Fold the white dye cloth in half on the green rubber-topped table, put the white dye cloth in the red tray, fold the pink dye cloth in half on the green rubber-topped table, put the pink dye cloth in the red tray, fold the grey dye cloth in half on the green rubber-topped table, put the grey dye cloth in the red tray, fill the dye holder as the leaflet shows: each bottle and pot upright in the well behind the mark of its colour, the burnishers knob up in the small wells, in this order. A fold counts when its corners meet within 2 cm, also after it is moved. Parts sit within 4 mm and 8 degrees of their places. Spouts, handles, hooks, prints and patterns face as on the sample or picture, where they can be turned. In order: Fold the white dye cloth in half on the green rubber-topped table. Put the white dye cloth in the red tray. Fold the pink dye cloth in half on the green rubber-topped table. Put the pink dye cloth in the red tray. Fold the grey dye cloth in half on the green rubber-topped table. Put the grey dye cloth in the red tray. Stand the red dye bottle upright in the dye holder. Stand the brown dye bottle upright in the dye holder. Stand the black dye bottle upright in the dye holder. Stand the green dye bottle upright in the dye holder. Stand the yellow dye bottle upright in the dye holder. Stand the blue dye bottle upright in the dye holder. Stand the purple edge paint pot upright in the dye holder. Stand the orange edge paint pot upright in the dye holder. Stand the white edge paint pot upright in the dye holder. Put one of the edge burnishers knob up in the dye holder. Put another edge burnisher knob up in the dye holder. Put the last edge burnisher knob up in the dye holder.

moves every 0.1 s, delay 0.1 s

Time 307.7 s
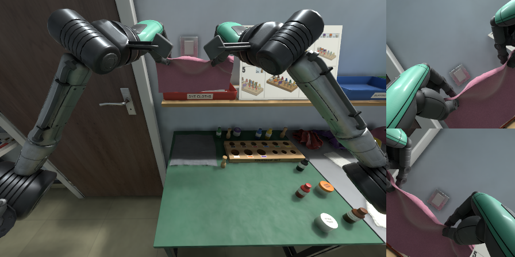C536 R516514357479565573482424562000t515539626i517552626m507545563r490543556l478542551e594555284 L482514356521564574482577438000t516461624i518447625m506455563r490457556l478458551e411562283 E500528

hold
hold
hold
R500500500
R501500503 L501500503
R502500507 L502500507
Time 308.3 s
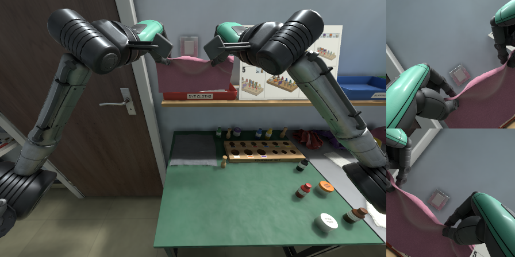C536 R516514357479565573482424562000t515539626i517552626m507545563r490543556l478542551e594555284 L482514356521564574482577438000t516461624i518447625m506455563r490457556l478458551e411562283 E500528

R503500509 L503499509
R503499509 L503499510
R503499509 L503499509
R503499509 L503500509
R503500509 L503500509500500500500
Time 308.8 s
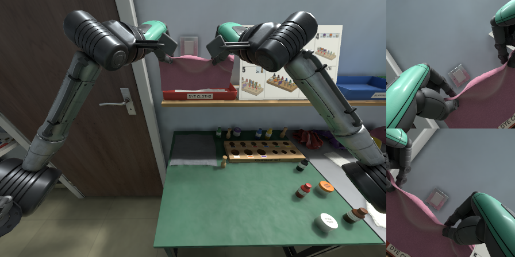C536 R518514362479565573482424562000t515539626i517552626m507545563r490543556l478542551e593555284 L484514361521564574482577438000t516461624i518447625m506455563r490457556l478458551e413561285 E500528

R503500509 L503500510
R503500510 L503499511
R503499511499500500500 L503499511
R503499511 L503499511499500500500
R503500511 L503500511
